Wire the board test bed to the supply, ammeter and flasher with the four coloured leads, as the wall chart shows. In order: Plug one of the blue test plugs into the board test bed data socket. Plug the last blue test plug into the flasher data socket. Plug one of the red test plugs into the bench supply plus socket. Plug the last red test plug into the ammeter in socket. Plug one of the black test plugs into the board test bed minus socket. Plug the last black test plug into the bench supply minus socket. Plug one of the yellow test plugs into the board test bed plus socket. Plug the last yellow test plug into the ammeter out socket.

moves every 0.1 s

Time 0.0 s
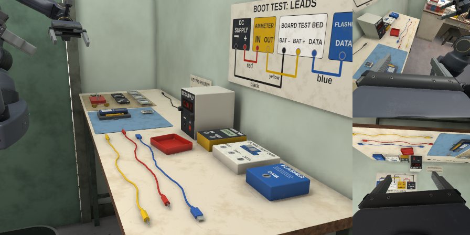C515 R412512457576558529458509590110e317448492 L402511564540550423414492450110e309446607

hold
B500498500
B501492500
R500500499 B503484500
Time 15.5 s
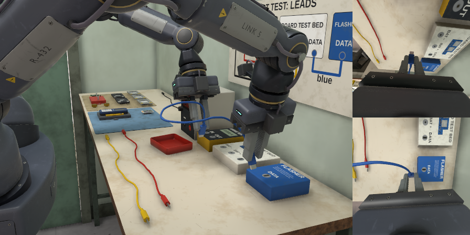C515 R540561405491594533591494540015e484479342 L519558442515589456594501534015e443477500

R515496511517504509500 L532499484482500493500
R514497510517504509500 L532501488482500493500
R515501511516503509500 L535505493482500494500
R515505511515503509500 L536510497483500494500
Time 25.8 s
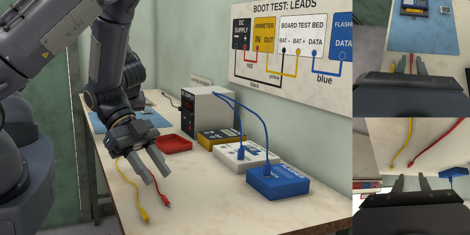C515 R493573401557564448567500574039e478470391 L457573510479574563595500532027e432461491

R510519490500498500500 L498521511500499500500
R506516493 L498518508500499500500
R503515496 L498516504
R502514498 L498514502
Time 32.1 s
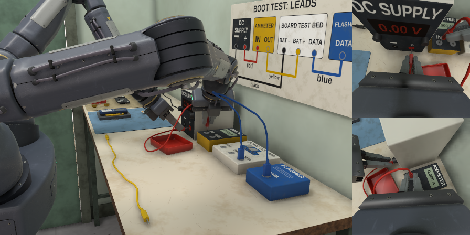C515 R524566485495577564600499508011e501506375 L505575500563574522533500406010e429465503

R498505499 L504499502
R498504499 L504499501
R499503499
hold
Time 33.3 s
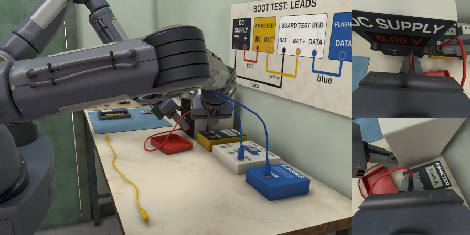C515 R524570485496575566600498507011e501510375 L509575502562575522533500406011e431466501

R499511499 L510499503
R499508500 L507499502
R499504500 L503499500
R500501500 L501499499
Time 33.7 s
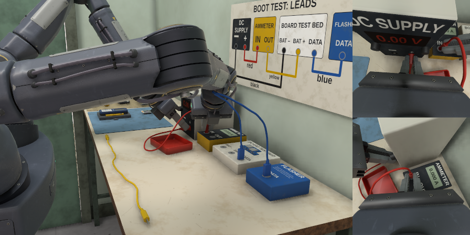C515 R524570485496576565600499508011e501509374 L509575502563575522533500406010e431466501

R500499499 L499499499
L499499498
R500498499
hold
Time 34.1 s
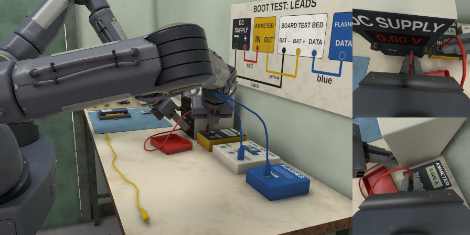C515 R524570485495577564600499508011e501509375 L509575502563574522533500406010e431466502

hold
R500499499500500500511 L499499499500500500511
hold
hold
hold
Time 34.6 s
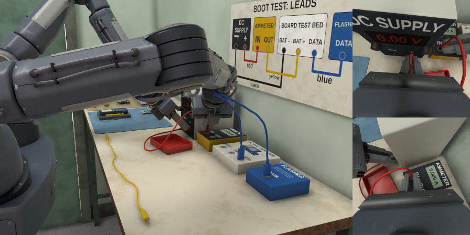C515 R524570485495577564600500508011e501509375 L509575501563574522533500406014e431466502

hold
hold
R499499500
hold
R499494494 L492494497
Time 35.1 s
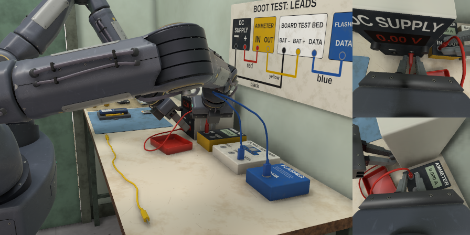C515 R524570485495577564600500508022e501509375 L509575501563574522533500406021e431466502

R498485484 L478484492
R496471478500501500503 L467473488500500499500
R490459479 L462467489500498499500
R486454488499500498500e491471487 L463461498501495498503
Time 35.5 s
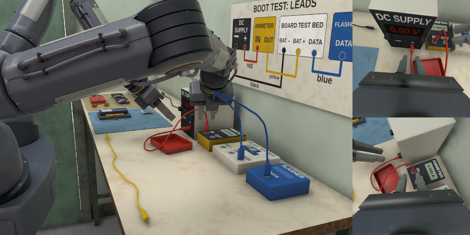C515 R522557477496577564600499507025e499500367 L495564498564573524535500406021e419457499

R484458499497500495500e489470499 L469455510503490497500
R485465506494500492500 L475455518503488497500
R489473506491501488500 L481463519502489497500
R492477503488500485500 L484469518502490498500
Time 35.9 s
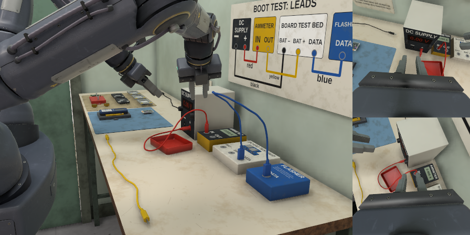C515 R517543479508582556599486507025e493486370 L486546505563569536549501413024e399448493

R493481499486500485503 L486474515502491498500
R495482494485499487500 L487474515502490498500
R496482488484498489500 L487476515502490498500
R498482480482497490500 L487475517502489498500
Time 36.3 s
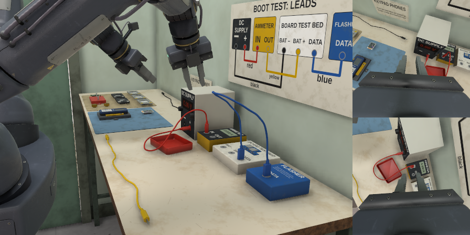C515 R515536476522590537595471515028e485475377 L480536511558567546561502421024e388446492

R500484473482497491500 L487476520502489498500
R503488465482496492500 L488478522502488498500
R506491459482495493500 L490482524502486498500
R508494456482495492503e493491490 L493486526502486498503
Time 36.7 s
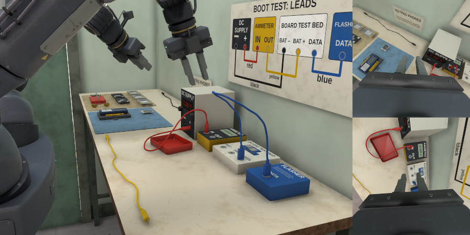C515 R517531461531594514589466529031e480468377 L476528521551564558574502433024e382446491

R509498455482495491500 L496491526501486499500
R509501457482496491500 L498497524501487499500
R509503461482497491500 L501501521501489499500
R508504464482497491500 L502504519500490499500
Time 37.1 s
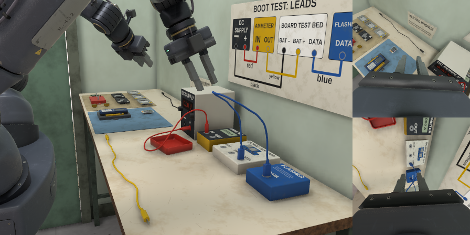C515 R521532444543590492583464543031e477464374 L476527531541563567585501447027e386446492

R507504467481498492500 L503506517500491499500
R506505470480499494500 L504507516500491500500
R505505474481500496500 L505508514500492500500
R505505475481501498503 L505508512500493500500
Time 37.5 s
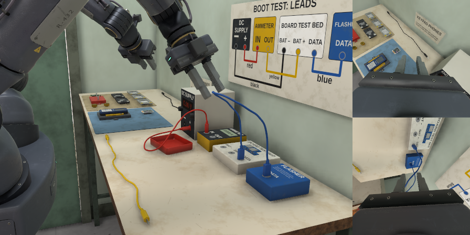C515 R523534432550581469579471554031e475463376 L478531538532563571591501458027e395447493

R504504476480501500500e507509515 L505508512500494500500
R503504477480502501500 L505509511499494500500
R503505478480503503500 L506511511499494500500
R502505478482503504500 L506511511499494500500
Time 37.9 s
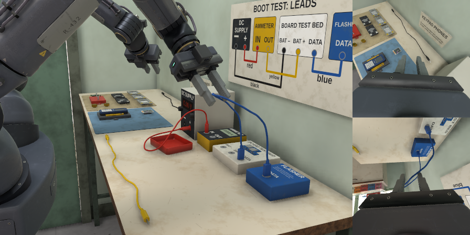C515 R525536422546569445582490557034e478467383 L481535543525564573594501467027e403449494

R502506479485503504500 L506511511499494500500
R501504484491502503500 L503508507500495500500
L501504503
R500500497499500500500
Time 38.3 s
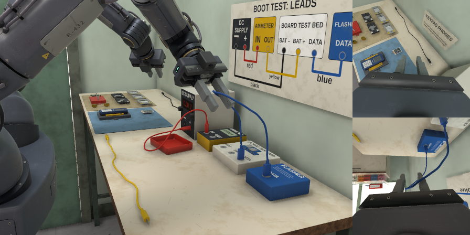C515 R526538417543565437583500556034e479469385 L482538546521564574596501472027e409451495

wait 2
R499499500
hold
L499498498
hold
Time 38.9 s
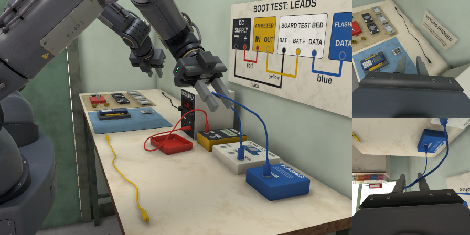C515 R526538417543564436583500556034e479469385 L482538546521564574596501472027e409451495

hold
hold
B500502500
B500508500
B500516500
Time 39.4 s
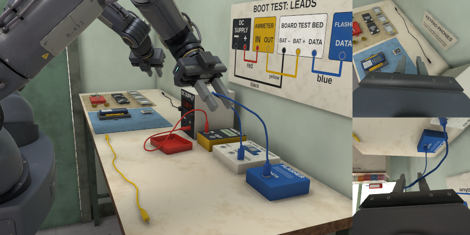C515 R526538418543564437583500556034e479469386 L482538546521564574596501472027e409451496

B500525500
B500532500
B500540500
B500548500
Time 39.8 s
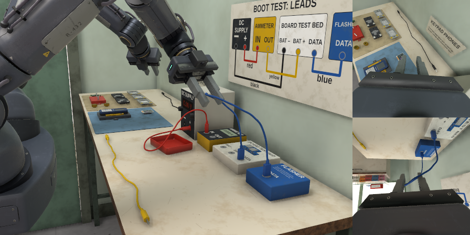C515 R521538430543564437583500556034e475469399 L478538559521564574596501472027e404451509

B499553500
B499560500
B500565500
B500567500
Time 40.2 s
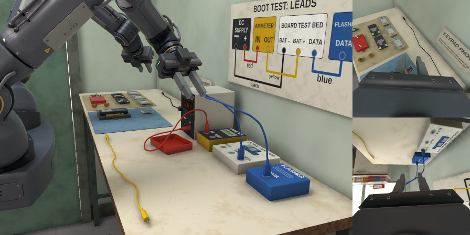C515 R513538453543564436583500556034e466469421 L469538582521564574596501472027e396451531

B500571500
B499571500
B499573500
B500572500
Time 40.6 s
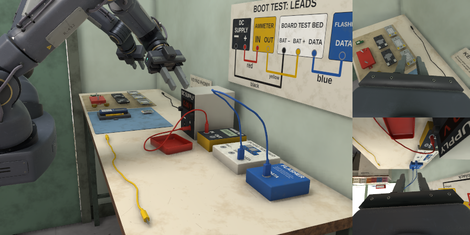C515 R503538482543564436583500556034e456469450 L459538611521564574596501472027e386451560

B500572500
B500569500
B499568499
L499499499 B500562499
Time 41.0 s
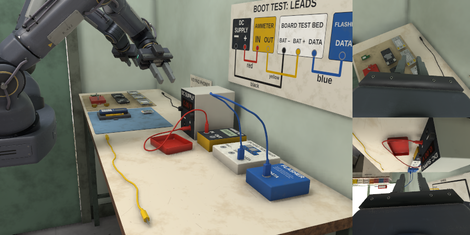C515 R493538510543564436583500556034e446469478 L449538638521564574596501472027e376451588

B500557500
B500551501
B500544500
B500538500
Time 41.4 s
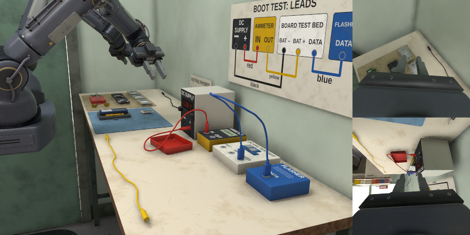C515 R486538530543564436583500556034e439469498 L442538659521564574596501472027e369451608

B500530500
B499521500
B500512500
hold
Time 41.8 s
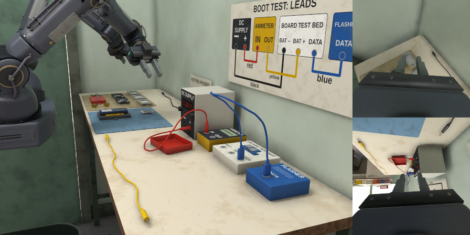C515 R482538540543564436583500556034e436469507 L439538668521564574596501472027e366451617

hold
hold
hold
hold
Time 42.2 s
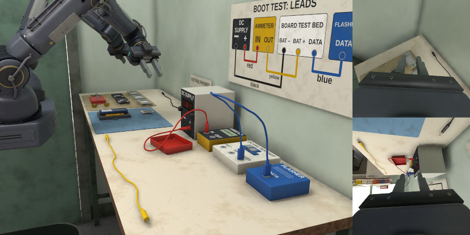C515 R482538539543564436583500556034e436469508 L439538668521564574596501472027e366451618

hold
hold
R507509504500501502500 L509506503499499500500
R515519509500503504500 L521513508498498501500
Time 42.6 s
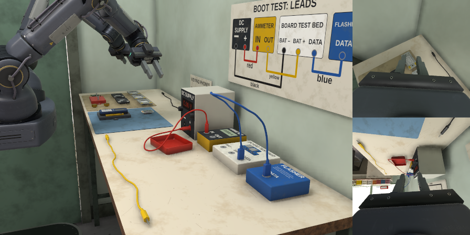C515 R484540541541565436584501555034e437471509 L441540669521565573596500473027e367452618

R524529514500504504500 L531521512498498501500
R527532516501503504500 L535525512499498501500
R528532516501502502500 L537526511
R528531516 L538527510
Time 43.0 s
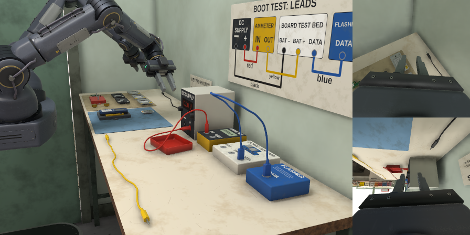C515 R496554547535567434586505551034e443484519 L457551674518566573597502475027e384461620

R528527518500500499500 L538526509
R527524519500498497500 L538527507501501499500
R527522520500496496500 L539528504502502499500
R525521518500495495500 L537528503502503498500
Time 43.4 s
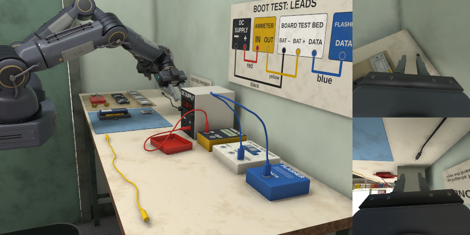C515 R508565556539566435585503553034e445498530 L473563677519565573596501474027e399475621

R519519511500496496500 L527526504
R512517503 L515521505501502499500
R506510499500499499500 L506511503
R501503498500499499500 L502503501
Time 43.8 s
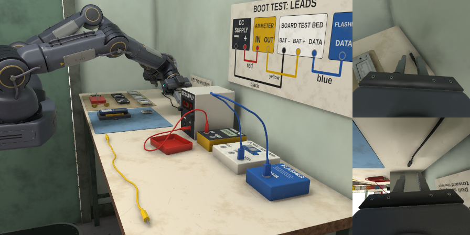C515 R513571558542564436583500555034e445507534 L480571679521564573596501472027e406484622

hold
hold
R503509493e505509496 L504507505500498500500
R506517488 L508516511500497500500
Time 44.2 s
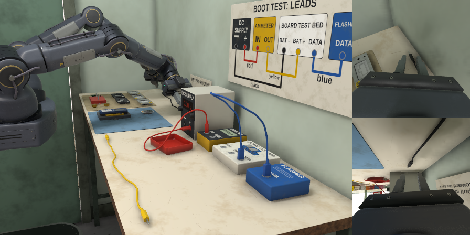C515 R513573556543564436583500556034e446507533 L481573681520564574596501473027e407486622

R506520488 L508520511
R504516492 L506516508501499500500
R501514495 L503514504
R501514496 L500513502
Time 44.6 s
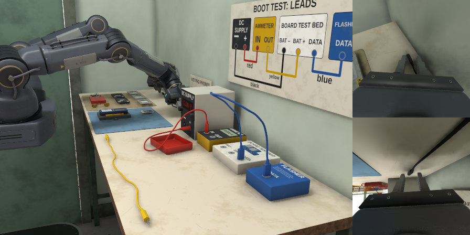C515 R515580553543564436583500556034e447511532 L484580684519564574597501475027e411495623

R500508497 L499508501
hold
R499500499
R499500500500500500467
hold
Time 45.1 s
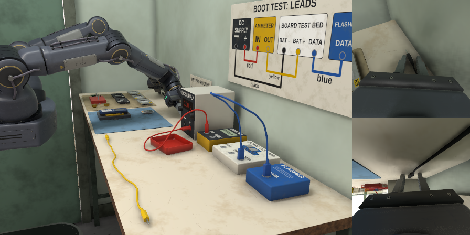C515 R515582553543564436583500556034e448512532 L484581684519564575597501475027e412497623

hold
hold
hold
hold
R499500499501500500500
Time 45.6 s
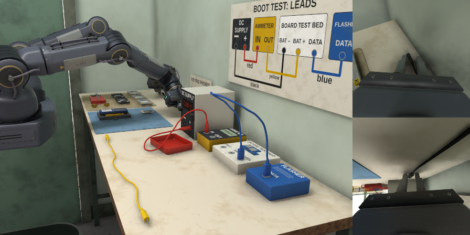C515 R515582553543564436583500556013e447513532 L484581684519564575597501475027e412497623

hold
hold
hold
L499500500499500500473
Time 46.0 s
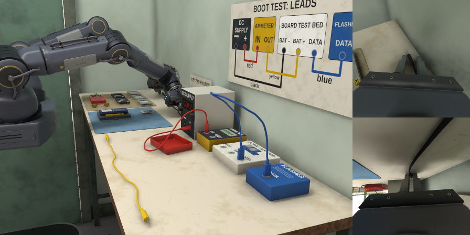C515 R515582553543564436583500556009e448512532 L484581684519564575597501475027e412497623

hold
hold
hold
hold
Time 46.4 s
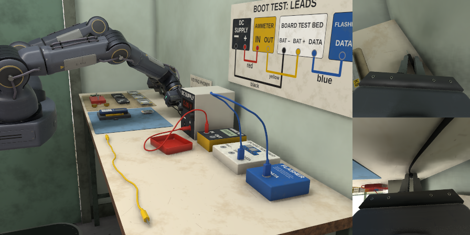C515 R515582553543564436583500556009e448512532 L484581684519564574597500475011e411496624

L499500499
hold
hold
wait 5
R499486498501500500500 L495487488
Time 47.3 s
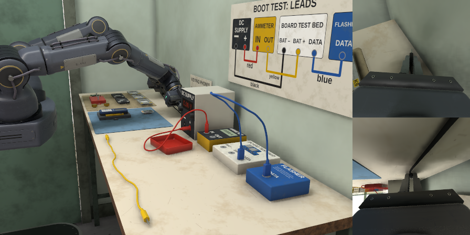C515 R515582553543564436583500556009e448512532 L484581684519564574597500475009e412497624

R498473498503501499500 L491474477500501501500
R496465498509504497500 L491464473501504501500
R495469498514507496500 L491466477501507502500e484469495
R496473498517508496500 L493470482501508502500
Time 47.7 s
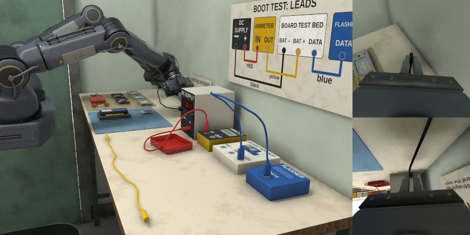C515 R514570552542570442586491551009e448501526 L480570675522564573595502469009e406483620

R496479499517508496500 L494474485501508502500
R495482500517509496500e502481476 L496477486501509502500
R495482500517509496500e502483475 L495477487501509502500
R495481499517509496500 L494478487501508502500
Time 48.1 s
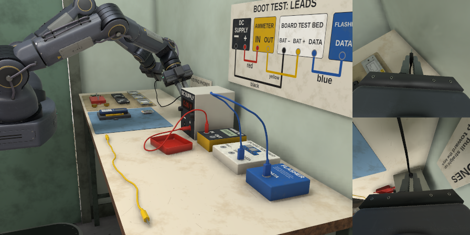C515 R513562553540580456590474535009e448491515 L478559669530564571590506457009e399473619

R495481499517509496500 L494478487501508502500
R495481498517510496500 L493478487501509502500
R494482499517510496500 L493479487501509502500
R494482499517510497500 L493480485501508502500
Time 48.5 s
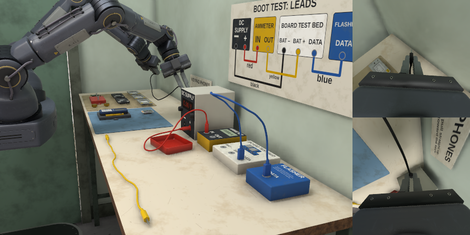C515 R511554552541587471591462514009e447483505 L476550664537564568584509446009e392465618

R494482498517510497500 L492481485501508502500
R494482498517510497500 L491482484501509502500
R493483498516510497500 L491482483501509502500
R492483498516510497500 L491483482501509502500
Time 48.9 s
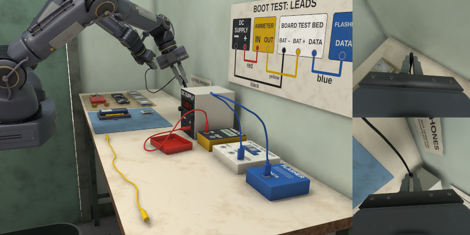C515 R508547552541590486590457491009e443476495 L473543657543564564576512436009e384459617

R492484497516510498500 L490485482501509502500
R491485497517510498500 L490487481502509502500
R491485497517511498500e491490476 L490487480502509502500
R491485495517511498500 L489487479502509502500
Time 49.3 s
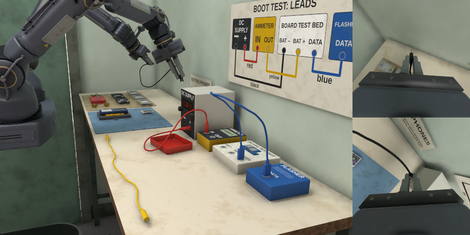C515 R505541551544590502585459467009e439470485 L469537650549564559567516427009e376454615

R490486495516511499500 L488488479501509501500
R490487495516511499500 L488490479501509502500
R489488496516511500500 L488490479502510502500
R489489495517511500500 L488491478502510502500
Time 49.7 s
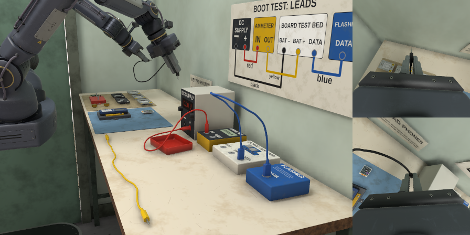C515 R501535549547587515577468445009e432465476 L464533641556563554556519419009e367450614

R489489495517511500500 L488491478502510502500
R489489495516511500500 L489492478502510501500
R489489495516511501500 L489492478502511501500
R488490494516511501500 L488491478502511502500
